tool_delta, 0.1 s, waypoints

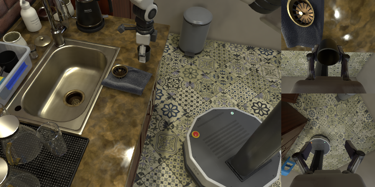R 434 570 1312, 0 100 0, 86 0 51, 96. L 20 695 729, 1 100 1, 24 -1 97, 52. Camera 1569, 0 80 60, 100 -1 0

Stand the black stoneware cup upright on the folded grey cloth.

R500499500500500500500 L503444502502500500490
